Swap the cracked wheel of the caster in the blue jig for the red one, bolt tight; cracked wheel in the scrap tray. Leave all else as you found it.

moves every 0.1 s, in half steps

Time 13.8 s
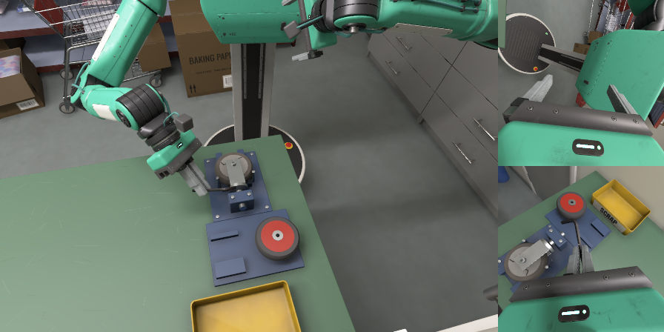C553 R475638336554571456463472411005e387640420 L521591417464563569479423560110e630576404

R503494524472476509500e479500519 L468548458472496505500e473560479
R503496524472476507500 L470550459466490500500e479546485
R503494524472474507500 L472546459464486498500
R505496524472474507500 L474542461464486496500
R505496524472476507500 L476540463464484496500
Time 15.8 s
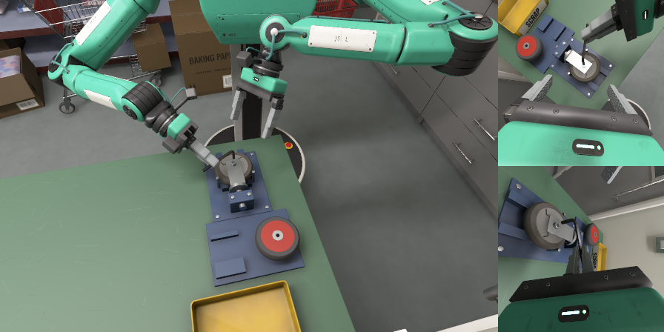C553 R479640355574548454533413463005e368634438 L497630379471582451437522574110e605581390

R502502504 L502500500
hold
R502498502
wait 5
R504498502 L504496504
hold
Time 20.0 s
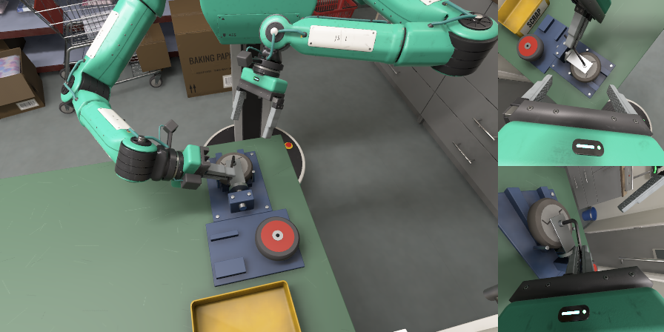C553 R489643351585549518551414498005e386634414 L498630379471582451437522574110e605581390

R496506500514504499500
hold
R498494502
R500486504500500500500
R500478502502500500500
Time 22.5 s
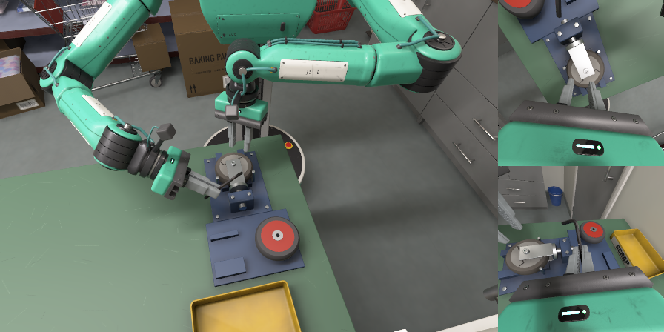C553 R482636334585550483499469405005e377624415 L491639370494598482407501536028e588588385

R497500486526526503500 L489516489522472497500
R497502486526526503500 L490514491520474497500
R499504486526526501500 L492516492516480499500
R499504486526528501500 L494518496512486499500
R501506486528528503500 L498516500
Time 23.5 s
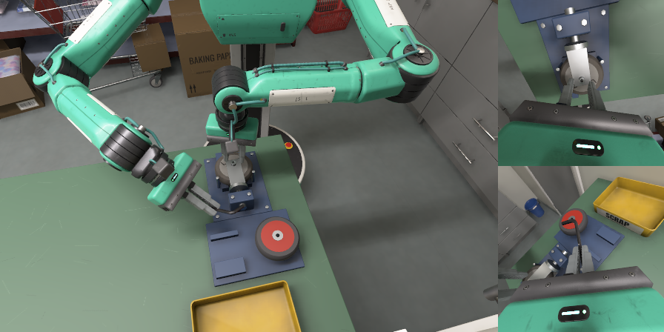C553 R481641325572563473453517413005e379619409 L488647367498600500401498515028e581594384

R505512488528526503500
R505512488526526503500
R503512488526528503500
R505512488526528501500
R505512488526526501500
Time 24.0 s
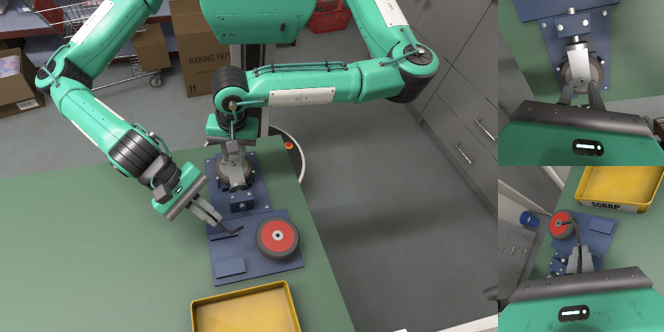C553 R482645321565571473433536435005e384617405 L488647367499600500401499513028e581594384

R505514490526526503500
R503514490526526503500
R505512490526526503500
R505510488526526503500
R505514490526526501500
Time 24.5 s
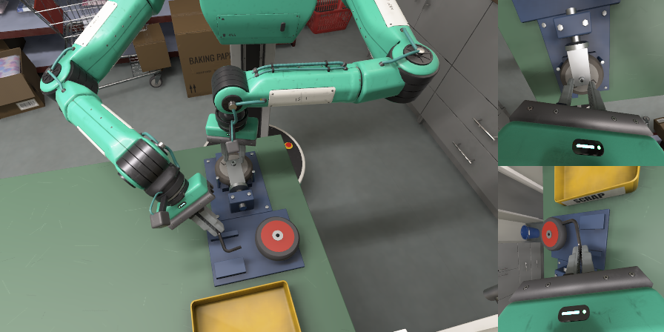C553 R483649318557579477420548464005e390616399 L488647367499600500401499513028e581594384

R504526492522522501500
R504536494516518501500
R504538498510510501500
R502530500
R500520502
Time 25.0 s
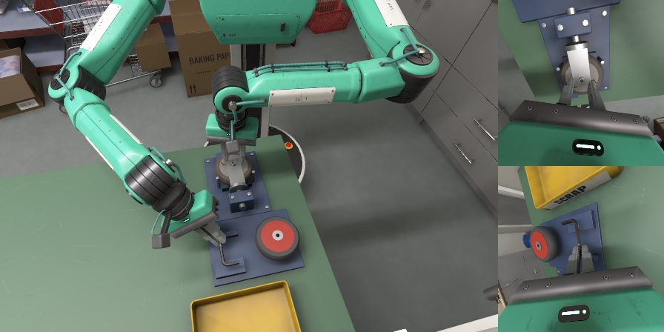C553 R483658316554582481416551482005e394618398 L488647367498600500401499513028e581594384

R502510504
R502504502
R502500502
hold
hold
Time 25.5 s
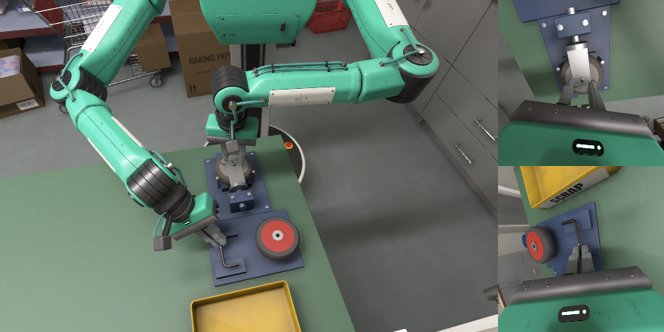C553 R483660316554582481416551482005e394619398 L488647367498600500401499513028e581594384

R500504502
R500512500498500502500
R502514500
R502512500500500504510
R500506500500502502508
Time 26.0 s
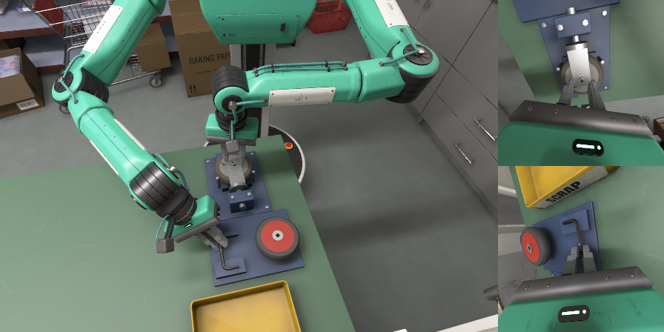C553 R484662315553583480415550481014e395620398 L488646367498600500401499513028e581594384

hold
R496506500500500502500
hold
hold
L498504500
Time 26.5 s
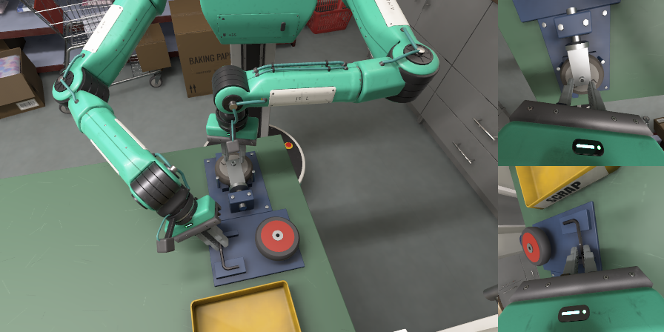C553 R484663315553583480415550481012e395620398 L488647367498600500401498513028e581594384

L496510498502498500500
L498512496
L500510498
L500510502
L500508502
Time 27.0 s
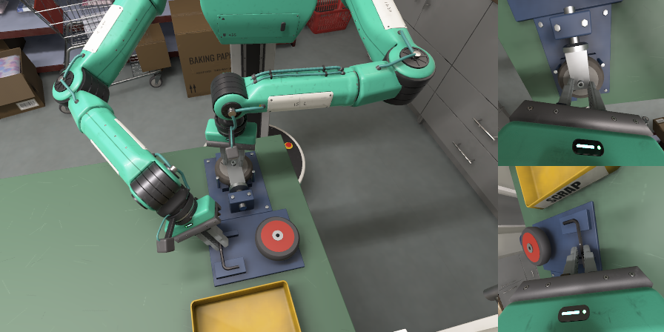C553 R484663315553583480415550481012e395620398 L487650367498600501401498512028e580596384

L500504500
hold
hold
L502500502500500500472
hold
hold
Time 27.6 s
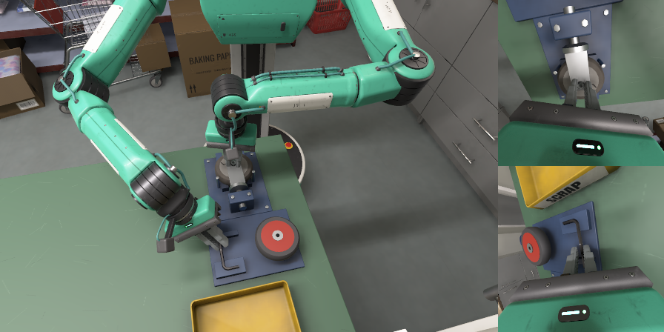C553 R484663315553583480415550481012e395620398 L487651367499600501401498512012e580596385

L500498502
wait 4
L498498502
hold
hold
R486490505 L498498502500456500500
R476472507 L498498502500412500500
R467450514 L498498502500396500500
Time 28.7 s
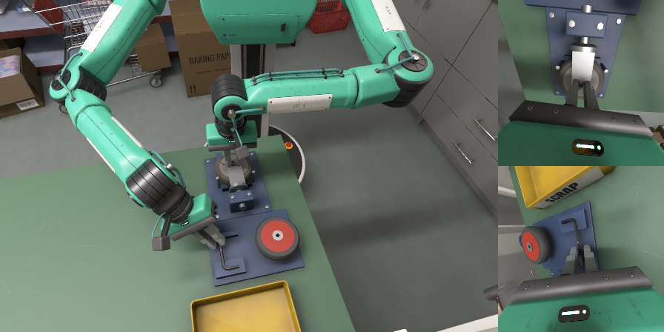C553 R481660316552583480415549482013e393618399 L487650367499600501402499481012e579598385

R457440520496500504500 L498498502498394500500e496512502
R437446523489502513500 L498498502498394500500
R423456524479504521500 L498498502500394500500
R421470526475504525500 L498498502500394500500
R423476530475504527540 L498498502500394500500
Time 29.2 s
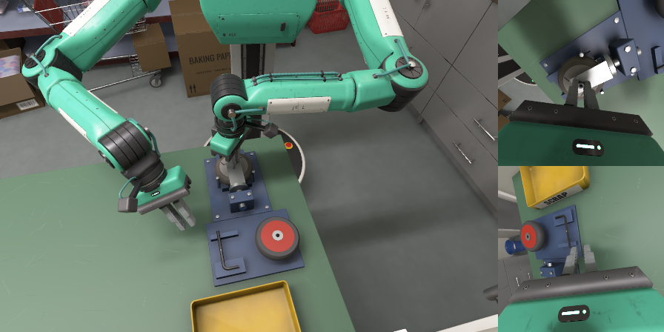C553 R464648322540586468409534478013e377610407 L488650367499600500462500408012e579602386

R424478542477506527540 L498498502500394502500e496518504
R427476556477506525540 L498498502500392502500
R438482573481504521540 L498498502500394500500
R446486587483502519540 L498498502500392500500
R456488588487502515536 L498498502498394500500
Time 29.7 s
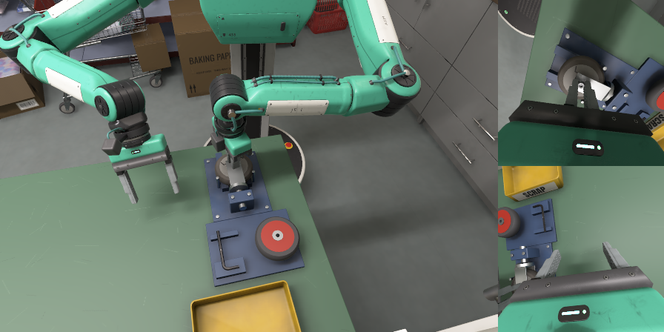C553 R445643338519584449403509478093e361603423 L488650367499600501556501417012e578607387

R466490586491502512500 L498498502498394502500e496522506
R477492565492502508500 L498498502500394502500
R486496543496500506500 L498498502500394502500e494516504
R493496522498500504500 L498498502500392500500e498496498
L498498502500392500500
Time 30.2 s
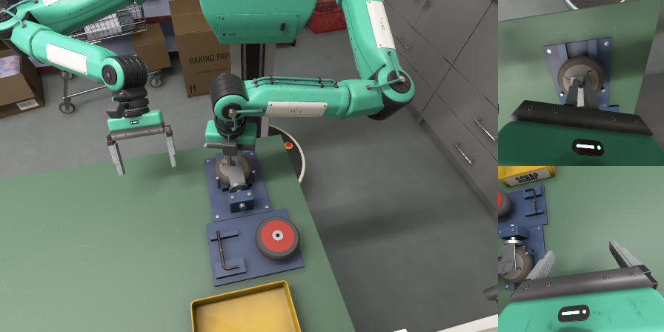C553 R439641353512582444402500479109e354600434 L488650366499600500600501500012e577611388

L498498502500392502500e498506502
L498498502498394502500e502492498
L498498502498394500500
L498498502500394500500e494514504
L498498502500392502500
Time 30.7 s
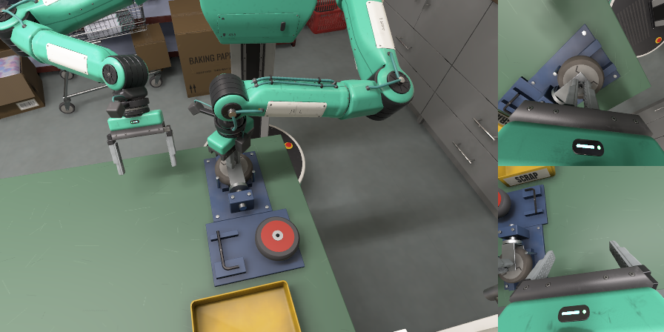C553 R439641353512582444402500479109e354600434 L487650366499600500555500583012e577612388

L498498502500398502500
L498498502500438500500
L498498502500478500500
hold
hold
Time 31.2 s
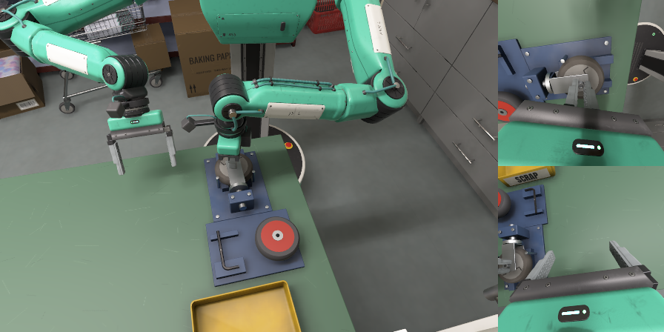C553 R439641353512582444402500479109e354600434 L487650366499600501510499599012e576616390

L498498502500500502510
hold
hold
hold
L502498502498522502500
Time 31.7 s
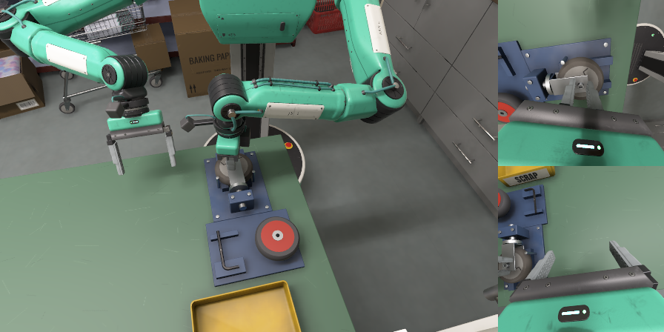C553 R439641353512582444402500479109e354600434 L487650366499600501510499599022e576616390

L502498502498566502500e508482494
L502498502500598500500
L502498502500606500500
L502498502500606502500e506474492
L502496502500606502500
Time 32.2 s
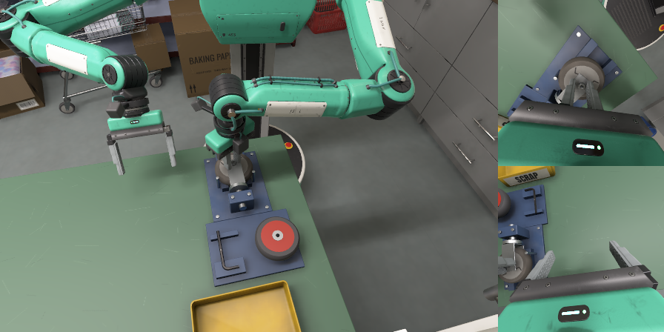C553 R439641353512582444402500479109e354600434 L487650366498600500580501560022e578610388

L504498502500608500500
L502498502500610500500e502472492
L502498502500608502500
L502498502500606502500
L502498502500606500500
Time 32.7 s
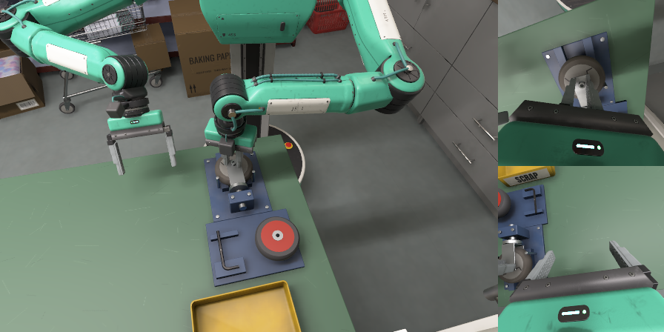C553 R439641353512582444402500479109e354600434 L487650366498600500594502465022e579604386

L502498502500608500500
L500498502500606502500e498478494
L502498502500608502500
L502496502500606500500
L502498502498608500500
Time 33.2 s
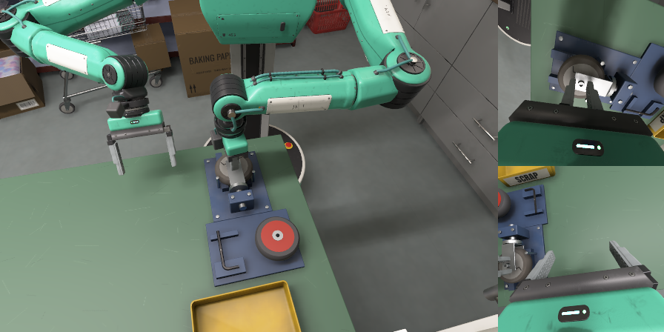C553 R439641353512582444402500479109e354600434 L487650366499600501521501402022e579599385

L502498502498608502500
L502498502500606502500
L502498502500608500500e496482496
L500498502500608500500
L500498502500608500500
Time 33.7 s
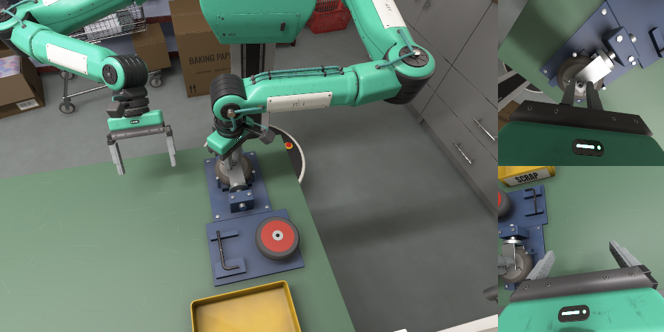C553 R439641353512582444402500479109e354600434 L487650366499600501428500430022e579595384

L502498502500608502500
L502498502500608502500e500486498
L502498502498606502500
L502498502498608502500
L502498502500608500500
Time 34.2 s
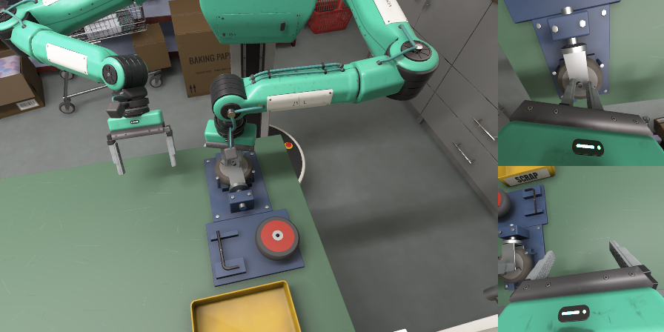C553 R439641353512582444402500479109e354600434 L487650366498600500403498524022e580592384

L502496502500584500500
L502498502500542500500
L502498502
hold
L502498502500498500478
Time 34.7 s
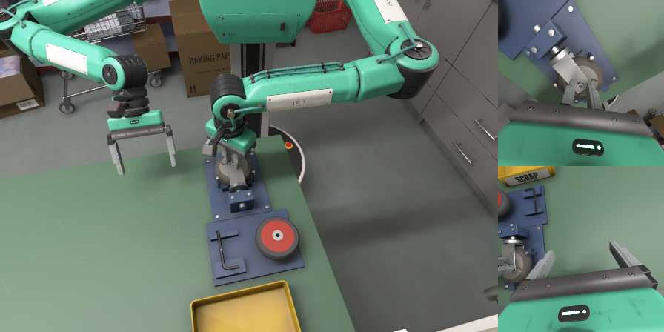C553 R439641353512582444402500479109e354600434 L487650366499600501419499558022e579591384

hold
hold
hold
L500498504500476502500
L500498504500434500500e500500500
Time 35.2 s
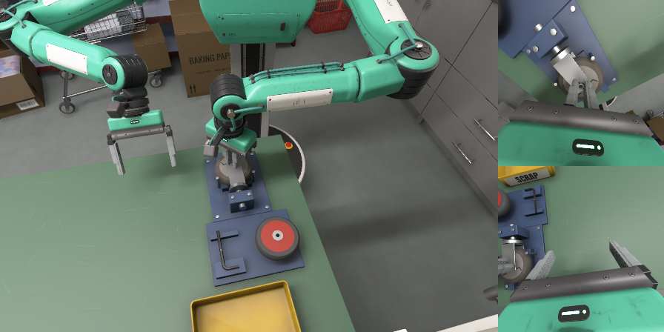C553 R439641353512582444402500479109e354600434 L487650366499600501415499552012e580591384

L500498504500402500500
L500498504500392500500
L500498504500390500500
L498498504500390500500
L498498504500388500500e494508500
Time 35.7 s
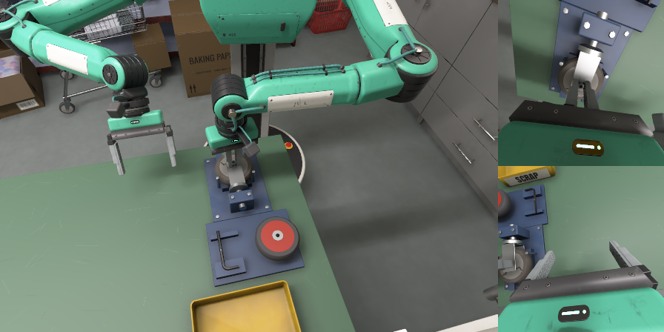C553 R439641353512582444402500479109e354600434 L488650366499600500409499459012e580594384

L496498504500390500500
L496498504500390502500
L494498502500390502500
L494498502500390502500
L494498502500390502500e496514502
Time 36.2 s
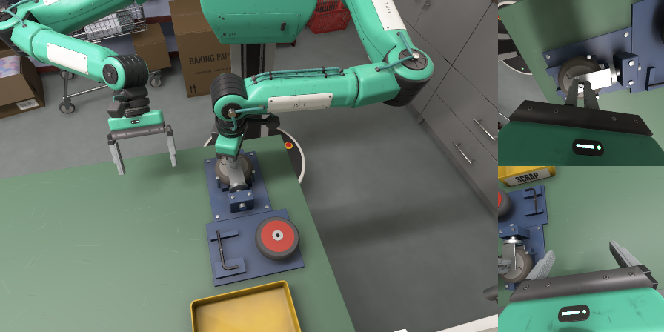C553 R439641353512582444402500479109e354600434 L488650367500600501487501401012e579597385

L494498500498390502500
L494500500498388502500
L494500500498390502500
L496500498498388502500e498520504
L496500498498390502500
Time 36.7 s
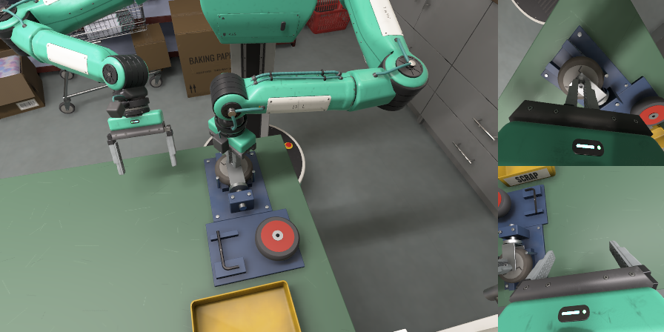C553 R439641353512582444402500479109e354600434 L488650367499600501577501437012e579602386

L496500498498388502500
L496500498498388502500e496518504
L496500498498388502500
L498500498498390500500
L498500498498390500500
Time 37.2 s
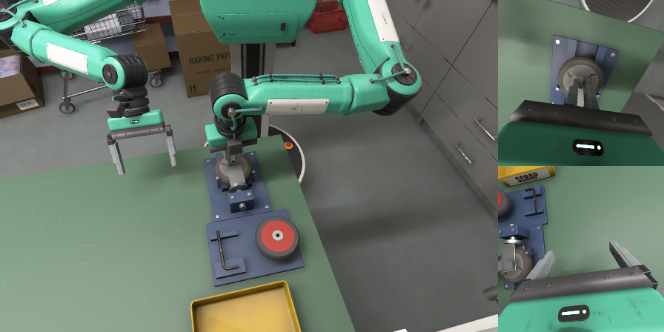C553 R439641353512582444402500479109e354600434 L487650367499600501594500533012e578607387

L498500500498388502500
L498500500498388502500e496524508
L500500500500390500500
L500500500500390500500
L500500500498414500500
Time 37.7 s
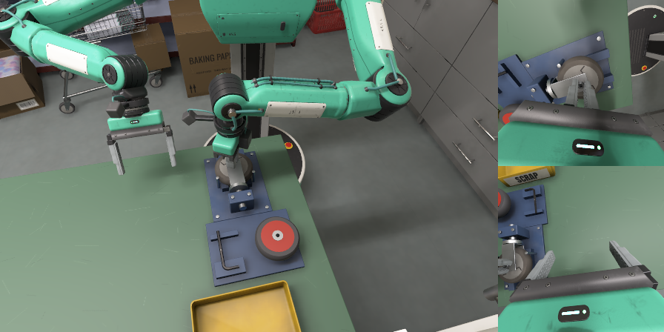C553 R439641353512582444402500479109e354600434 L487650366499600501521499598012e576614389

L500500502498458500500
hold
hold
L500500502500498502510
hold
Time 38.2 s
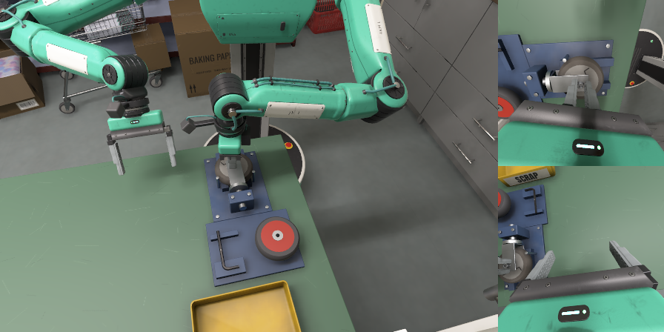C553 R439641353512582444402500479109e354600434 L487650366499600501502499600022e576616390

L502498502500500500500
hold
L502498502500508500500
L502498502500544500500e504484494
L502498502498584502500
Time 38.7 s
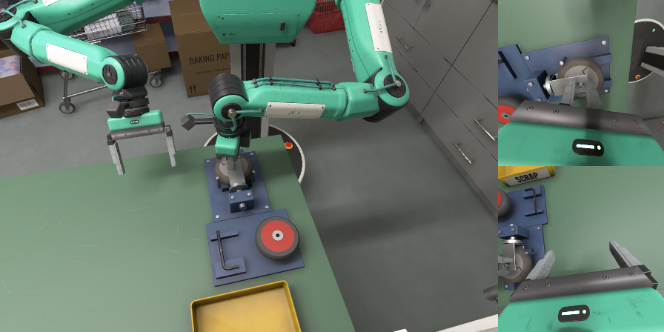C553 R439641353512582444402500479109e354600434 L487650366499600501524500597022e576614389

L502498502498604502500
L502498502500608502500
L502496500500606500500e503470490
L502498502500608500500
L502498502500608502500
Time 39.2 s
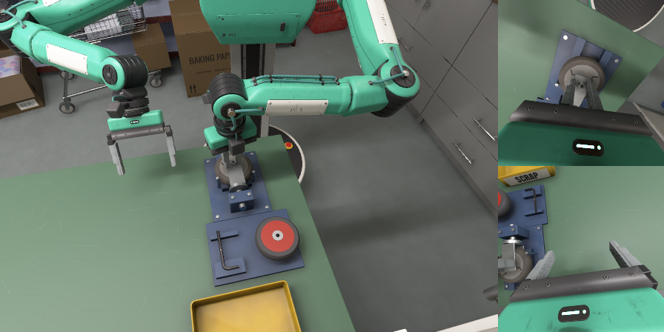C553 R439641353512582444402500479109e354600434 L487650366499600500595501531022e578607387

L502498502500608502500
L502496502500606500500e502474494
L502498502500608500500
L502498502500606500500
L502498502500608502500
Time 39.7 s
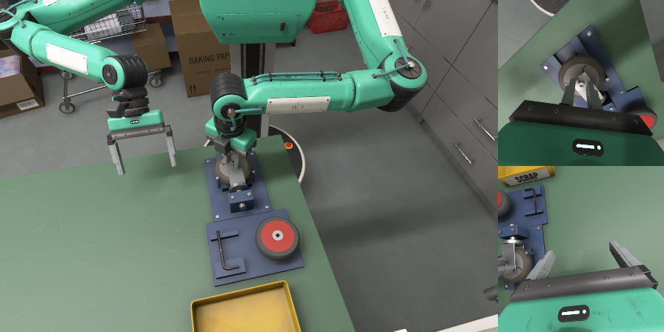C553 R439641353512582444402500479109e354600434 L487650366499600500578501437022e579602386

L500498502500608502500
L502498502500608500500e498476494
L502498502500606500500
L502496502500608502500
L502498502500608502500
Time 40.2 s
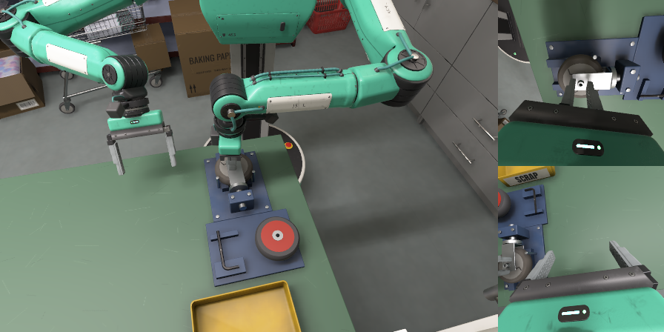C553 R439641353512582444402500479109e354600434 L487650366498600501487501401022e580597385

L502498502498608502500
L500498502498606500500
L500498502500608500500e496482496
L502498502500606500500
L502498502500608502500
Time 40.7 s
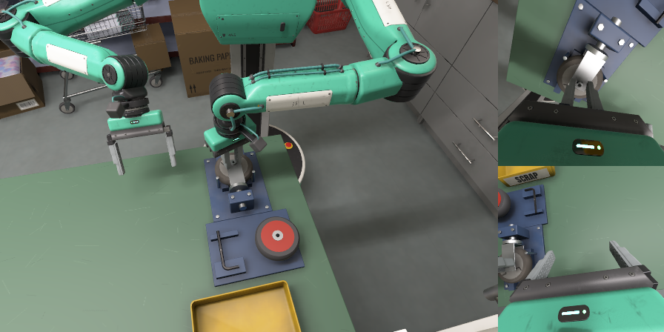C553 R439641353512582444402500479109e354600434 L487650366499600500410499457022e579593384

L502498502500608502500
L502498502500608502500
L502498502498608502500e498486498
L502498502498602500500
L502496502500564500500
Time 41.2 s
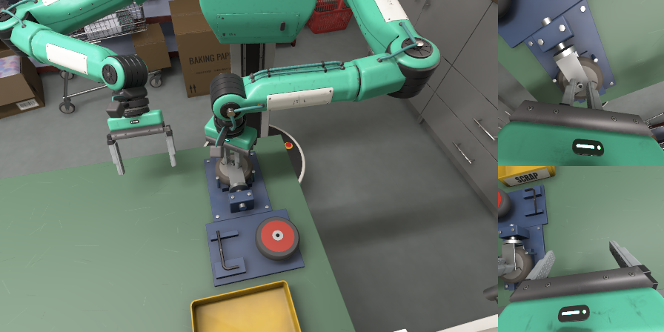C553 R439641353512582444402500479109e354600434 L487650366499600500413499549022e580590384

hold
hold
L502500502500500500478
hold
hold
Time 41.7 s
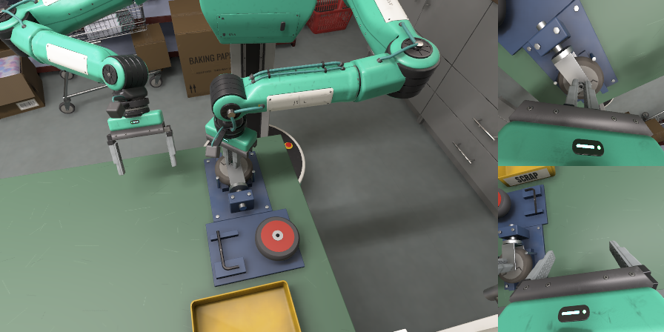C553 R439641353512582444402500479109e354600434 L487650366499600501415499552012e580591384

hold
L500498504500492500500
L500498504500454500500
L500498504500416500500
L500498504500396500500e498506500
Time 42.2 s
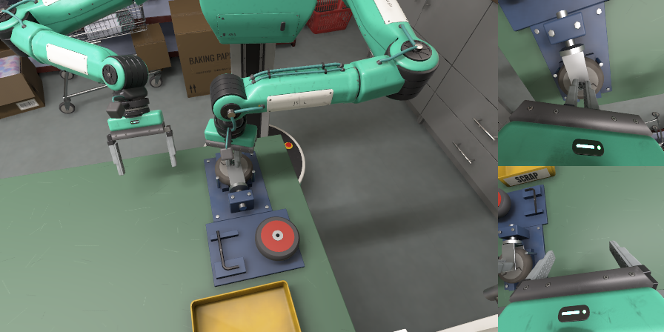C553 R439641353512582444402500479109e354600434 L487650366499600501401499513012e580592384

L498498504500392500500
L498498504500392500500
L496498504500392500500
L496498504498390502500
L496498504498390502500e498514502
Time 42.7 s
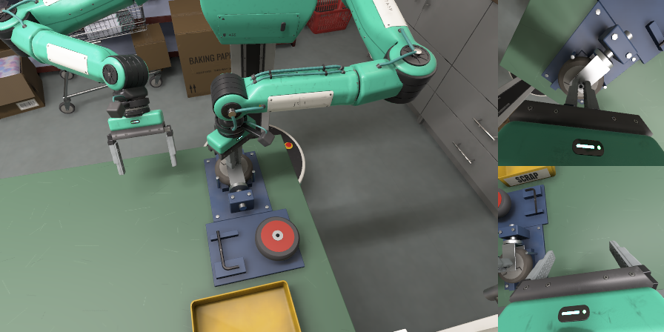C553 R439641353512582444402500479109e354600434 L488650366499600500437500423012e580594384

L494498502500390502500
L494498502500392502500
L494498502500392502500e496514502
L494498500498390502500
L494498500498392502500
